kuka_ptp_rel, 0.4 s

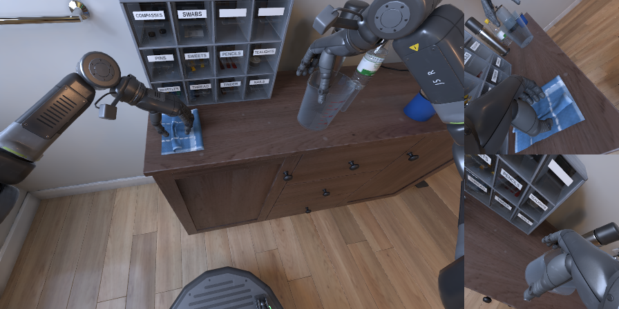R joints 85 57 -45 108 -115 95 -141, 540 -300 165, 0 0 -100, 100 0 0, 96, tips 15 -12 123, 21 106 124, 4 106 125, -13 107 122, -28 104 102. L joints 80 28 -60 78 98 -75 -46, 566 56 25, 0 -8 -100, -3 100 -8, 44, tips 15 -17 124, 21 -76 126, 4 -76 125, -12 -77 122, -28 -79 109. Torso joints 169. Camera 165 -17 439, 57 -14 -81, -19 -98 3

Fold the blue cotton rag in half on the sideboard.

L: PTP_REL {A1 -0.51, A2 0.58, A3 0.08, A4 1.41, A5 -0.17, A6 0.51, A7 0.90}
L: GRIP(44.2)
